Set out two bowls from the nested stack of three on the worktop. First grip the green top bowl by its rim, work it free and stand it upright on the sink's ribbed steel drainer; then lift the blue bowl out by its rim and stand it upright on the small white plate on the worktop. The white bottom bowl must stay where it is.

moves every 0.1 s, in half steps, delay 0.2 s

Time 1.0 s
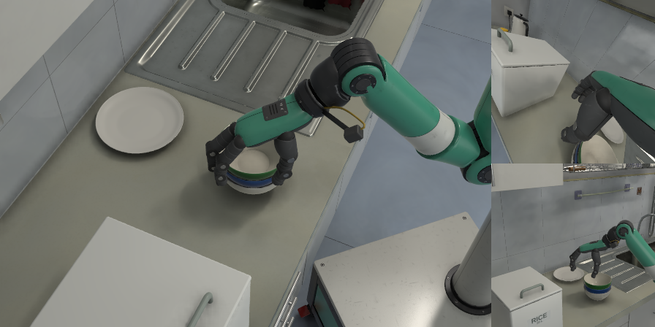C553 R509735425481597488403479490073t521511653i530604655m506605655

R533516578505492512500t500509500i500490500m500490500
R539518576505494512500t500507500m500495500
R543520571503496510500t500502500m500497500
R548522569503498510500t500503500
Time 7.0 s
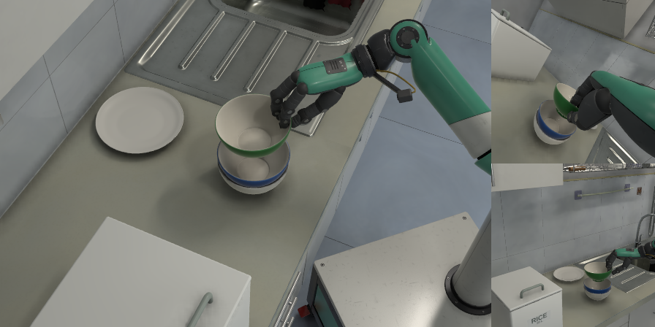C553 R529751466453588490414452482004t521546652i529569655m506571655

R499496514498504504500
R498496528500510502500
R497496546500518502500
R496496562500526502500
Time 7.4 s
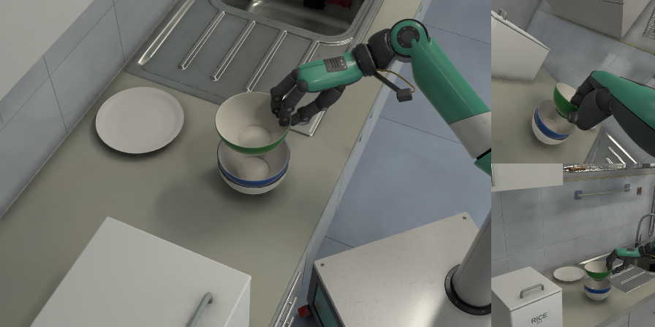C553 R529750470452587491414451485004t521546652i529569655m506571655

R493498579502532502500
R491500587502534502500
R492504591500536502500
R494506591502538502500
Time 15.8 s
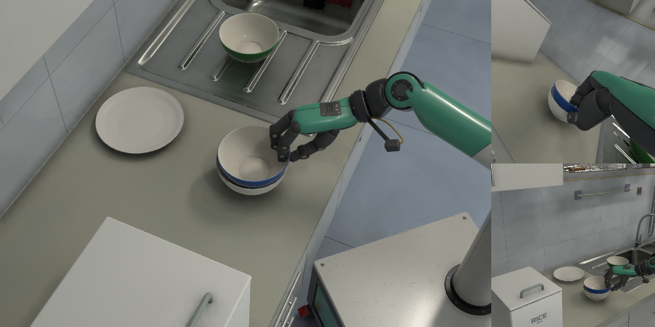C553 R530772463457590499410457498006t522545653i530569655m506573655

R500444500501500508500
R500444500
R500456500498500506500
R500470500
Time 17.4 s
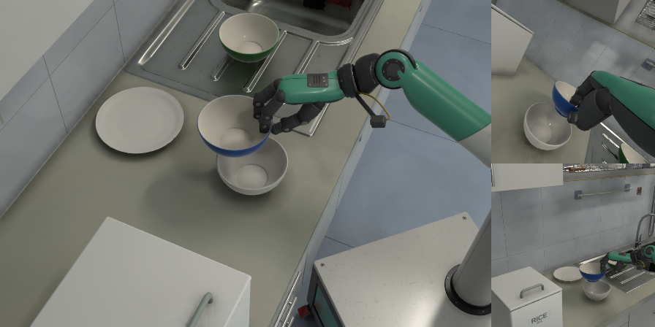C553 R515757470452587502413452505006t522545652i530569655m505573655

R411502546502514502500
R411506546502516502500
R411508544500516502500
R413512544500514502500
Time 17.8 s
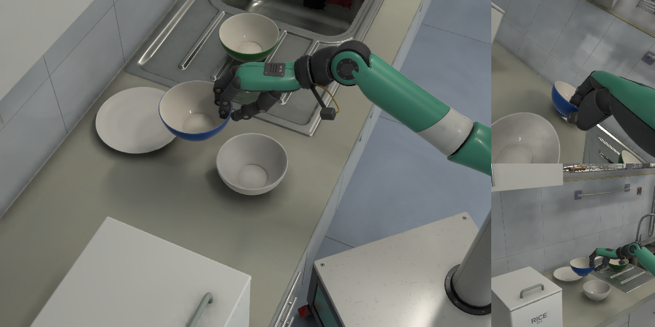C553 R495758480453588508413452515006t522545652i530569655m507573655

R413516546502514504500
R415522543502514504500
R418530539500514502500
R438544532502512502500
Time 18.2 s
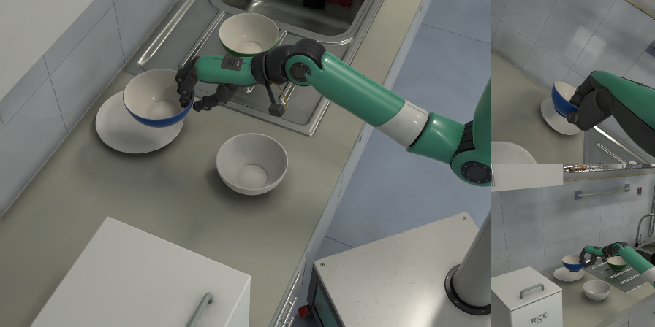C553 R475762489454588512416452524006t522545652i530569655m507573655

R459558521502508502500
R481558511
R494546504m500486493
R502532502
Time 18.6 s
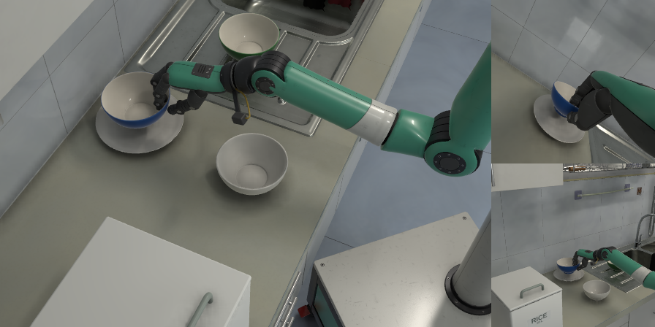C553 R465774494455588515417452529006t522545652i530569655m507573655

R502520500
R502508500
R502502500
hold
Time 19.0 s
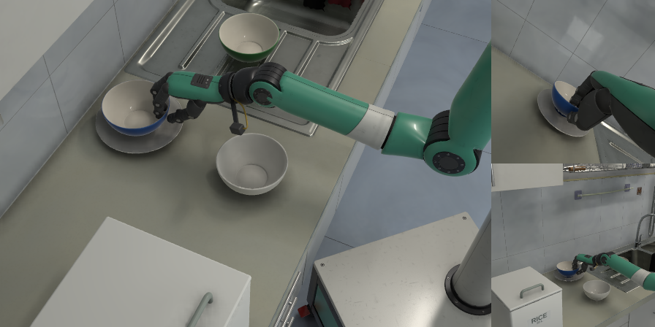C553 R465779494454588516417452529006t522545652i530569655m507573655

hold
R500500500500500500500t501514495i499490496m500493496
R500498500t500499500i500499500m500499500
Ri500501500m500501500
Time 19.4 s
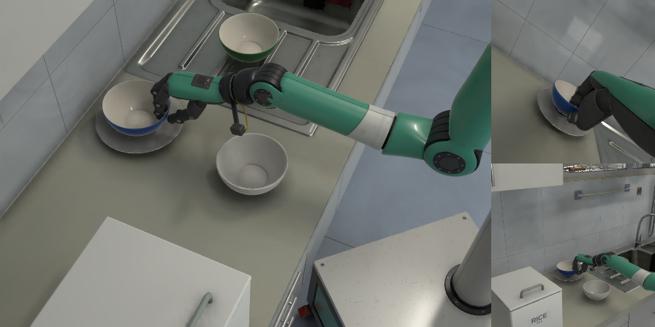C553 R465779494454588516417452529006t522545652i530569655m506573655

Rt500499500i500501500m500502500
R500498500t500499500i500502500m500502500
R500496500t500498500i500502500m500502500
R502486500t500491500i500510499m500507499
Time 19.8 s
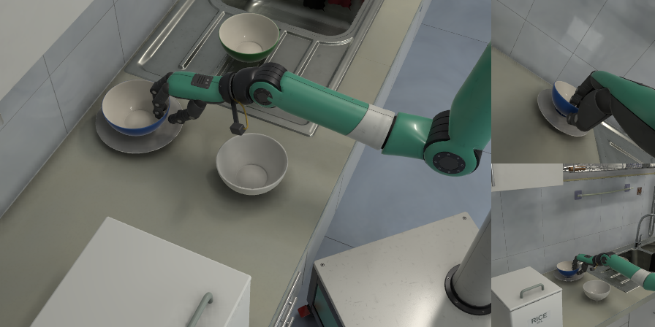C553 R465778494454588516417452529011t521542653i530572655m506575655

R504476498t500485500i500515499m500512499
R506460498t500483501i500518500m500516500
R510446497t500483500i500518500m500517500
R520438493500500498500t500483500i500517500m500517500
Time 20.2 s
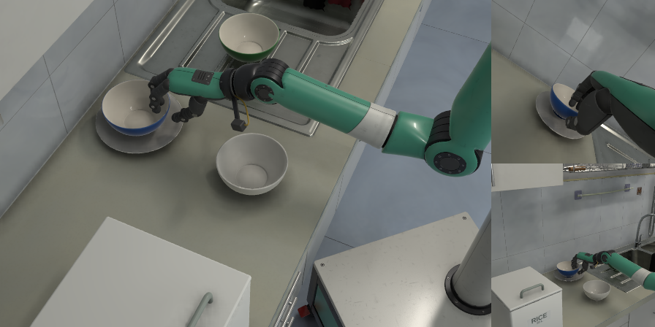C553 R466773494454588516417452529038t521528653i530586654m506587655

R531434488500500496500t500487500i500513500m499513500
R543434485498500494500
R553440483498500494500
R549448483498500494500
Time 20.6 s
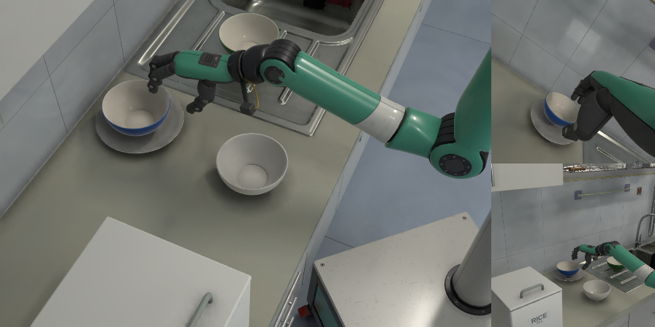C553 R473758492456589515416454529073t521512653i530604655m506605655

R541458485498500494500
R529470490
R520480493
R508490496500500498500
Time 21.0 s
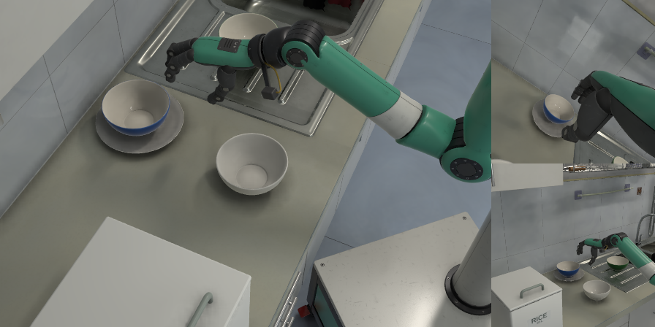C553 R482749489459590514415457529074t521510653i530605655m505606655

hold
R500500500
hold
hold
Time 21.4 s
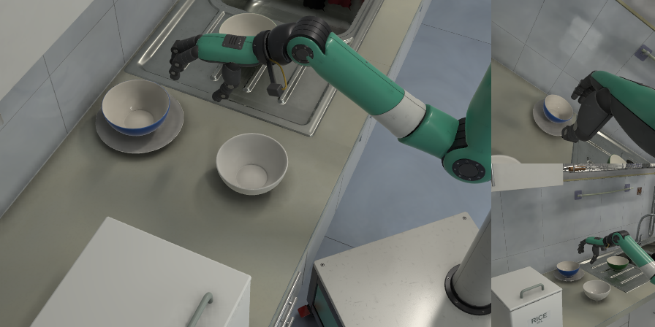C553 R483747488460590514414457529074t521510653i530605655m505606655

hold
hold
hold
hold
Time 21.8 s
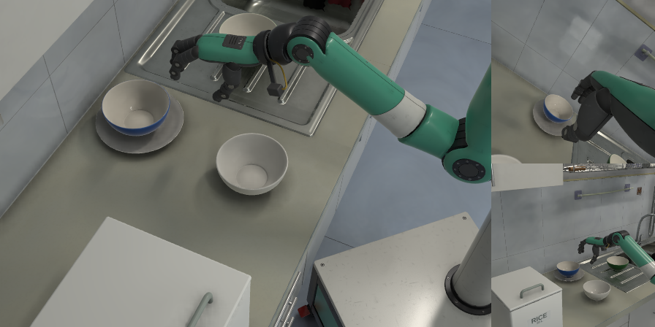C553 R483748488460590514414457529074t521510653i530605655m505606655

hold
hold
hold
hold
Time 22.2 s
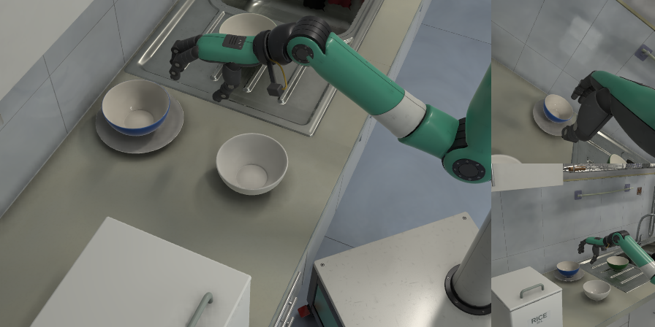C553 R483748488460590514414457529074t521510653i530605655m505606655

hold
hold
hold
hold
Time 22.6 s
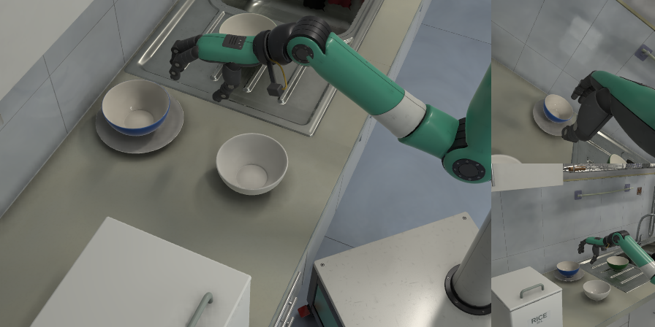C553 R483748488460590514414457529074t521510653i530605655m505606655

done
